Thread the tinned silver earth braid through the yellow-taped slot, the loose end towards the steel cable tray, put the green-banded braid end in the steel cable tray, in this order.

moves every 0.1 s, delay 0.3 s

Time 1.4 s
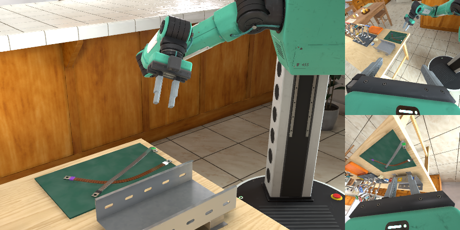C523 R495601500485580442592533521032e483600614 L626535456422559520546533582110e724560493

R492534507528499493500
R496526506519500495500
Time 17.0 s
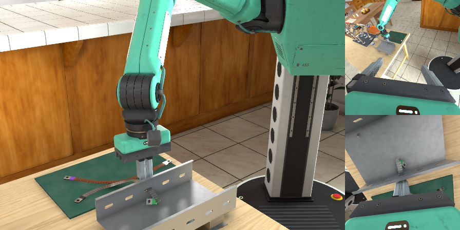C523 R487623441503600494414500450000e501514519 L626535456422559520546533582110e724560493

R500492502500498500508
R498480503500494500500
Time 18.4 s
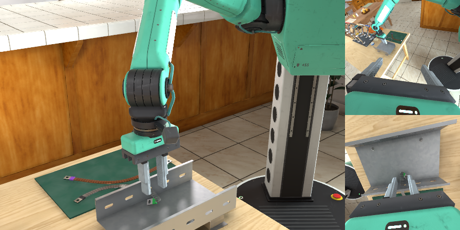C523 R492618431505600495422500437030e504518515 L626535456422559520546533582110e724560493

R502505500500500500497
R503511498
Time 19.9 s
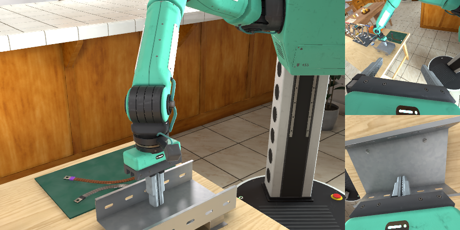C523 R493625430505600495422501437002e505523512 L626535456422559520546533582110e724560493

R514493486484500503500
R516495484482500503500
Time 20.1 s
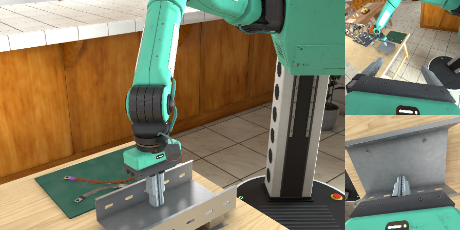C523 R493625429504600493422499437002e505522512 L626535456422559520546533582110e724560493

R516498485482501502500
R513501489486501502500
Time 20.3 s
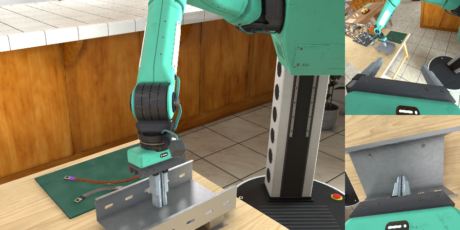C523 R495624427503599486422494438002e505520513 L626535456422559520546533582110e724560493

R508502493491500502500
R504502497495500501500
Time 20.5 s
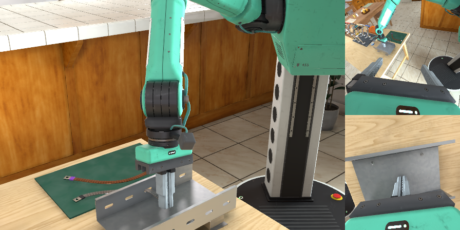C523 R499623423501596473422484439002e505516514 L626535456422559520546533582110e724560493

R502501500497500500500
hold
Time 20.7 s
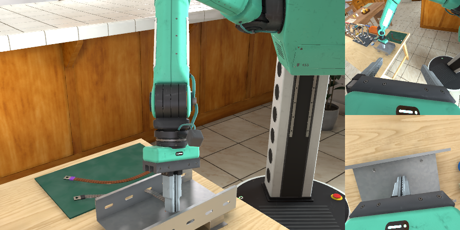C523 R502624421500593462422476442002e507514514 L626535456422559520546533582110e724560493

hold
hold
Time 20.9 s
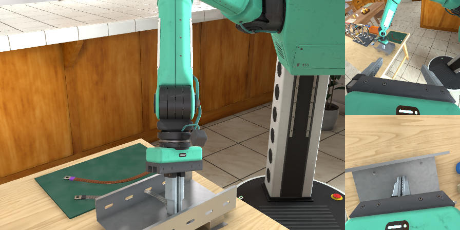C523 R502624420499591459422473443002e507514514 L626535456422559520546533582110e724560493

R501500500500500500512
R501499500500500500530
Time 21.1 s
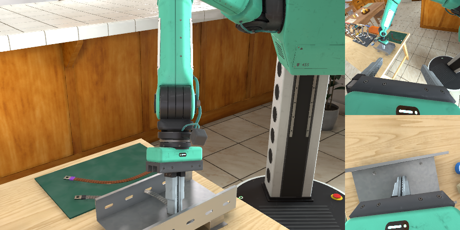C523 R502624420499590457422472443002e507514514 L626535456422559520546533582110e724560493

R501498501
hold
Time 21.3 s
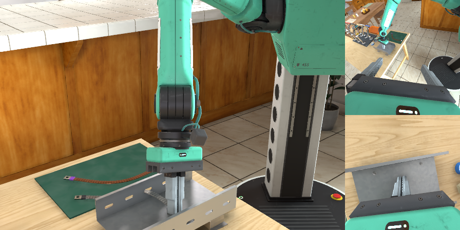C523 R502624420499590457422472443003e507514514 L626535456422559520546533582110e724560493

hold
Re496506500
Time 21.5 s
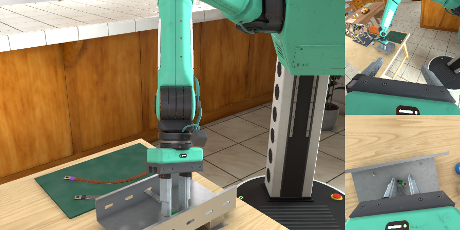C523 R503624419499590457422472443032e508514514 L626535456422559520546533582110e724560493

R502499501e490510503
Re486514505
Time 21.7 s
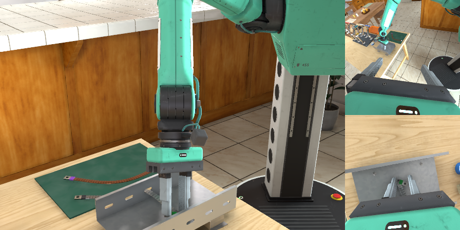C523 R503624419499590457422472443032e507513514 L626535456422559520546533582110e724560493

Re484516507
Re483518508
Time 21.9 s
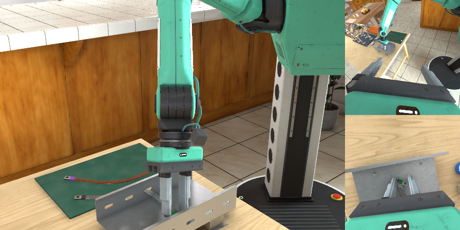C523 R503624419499590457422472443032e507514514 L626535456422559520546533582110e724560493

Re482519510
R501498501e483521509
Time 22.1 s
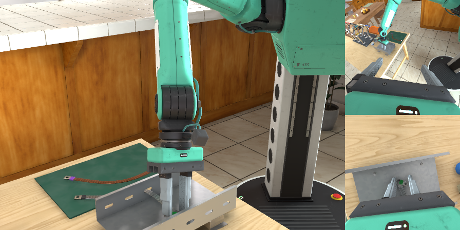C523 R503624419499591458422472443032e504516516 L626535456422559520546533582110e724560493

R501494501500500500508e485518509
R501483504
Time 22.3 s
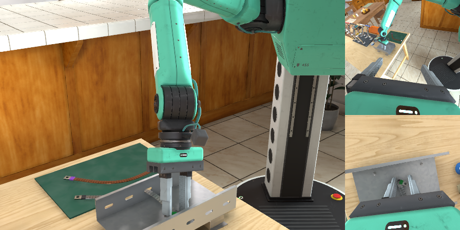C523 R503624419499591458422472444032e500519518 L626535456422559520546533582110e724560493

R501470508498498502500
R501459510493493509500
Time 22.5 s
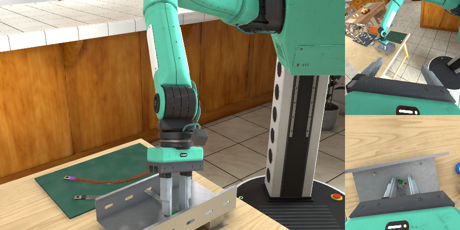C523 R503624419499591458422472444032e496523521 L626535456422559520546533582110e724560493

R502454511489489515500e502464519
R505457512489488517500e501469520
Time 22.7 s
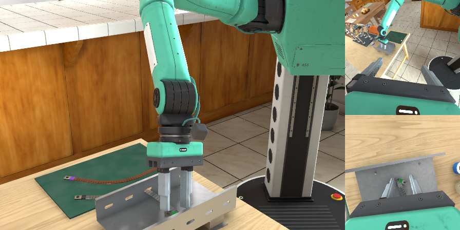C523 R503620420498590457422472443040e493524523 L626535456422559520546533582110e724560493

R507463513491488517500e479504528
R506468512493490515500e467529531
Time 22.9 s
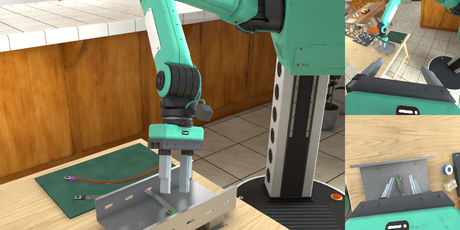C523 R502613422496588454426466442040e492517527 L626535456422559520546533582110e724560493

R502473510493493513500e475526524
R503482506496496509500e490511511
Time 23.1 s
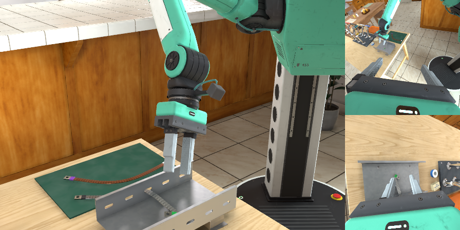C523 R504602425488582444440449438040e492510532 L627535456422559520546533582110e724560493

R503491503498498504500e498503502
R502498501e501501498
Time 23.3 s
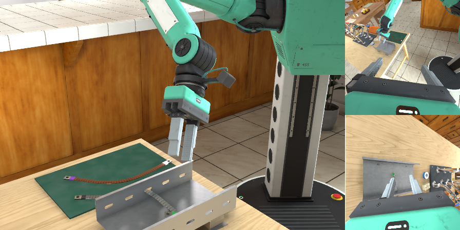C523 R505596427484577439450440438040e484516540 L626535456422559520546533582110e724560493

hold
hold
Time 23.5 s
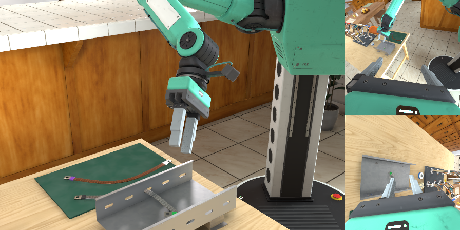C523 R505593428481575436455436438040e481518543 L626535456422559520546533582110e724560493

hold
hold
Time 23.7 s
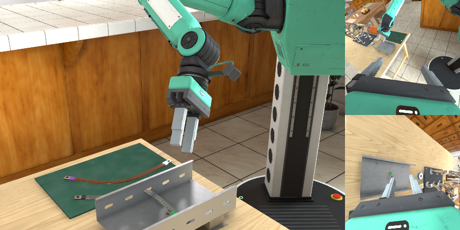C523 R506593428481574436455435438040e481519544 L626535456422559520546533582110e724560493

hold
hold
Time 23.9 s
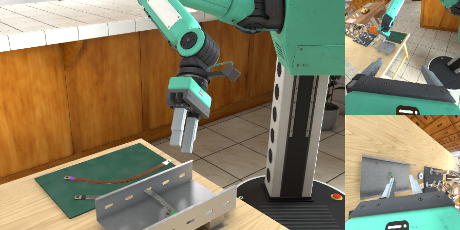C523 R505593428481574436455435438040e481519544 L626535456422559520546533582110e724560493

hold
hold
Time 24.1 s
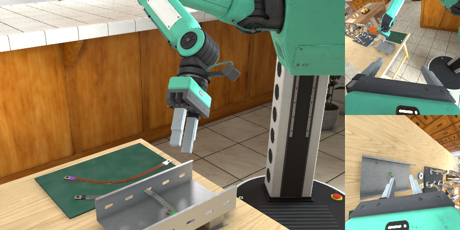C523 R505593428481574436455435438040e481519544 L626535456422559520546533582110e724560493

hold
hold
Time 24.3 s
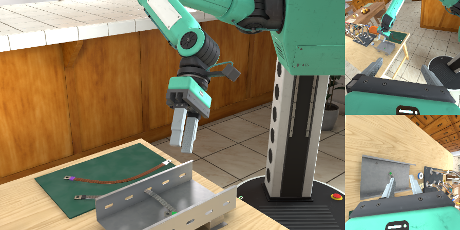C523 R505593428481574436455435438040e481519544 L626535456422559520546533582110e724560493

hold
hold
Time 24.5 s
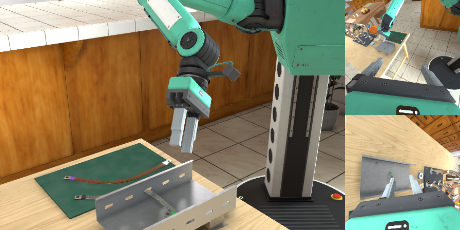C523 R505593428481574436455435438040e481519544 L626535456422559520546533582110e724560493

done
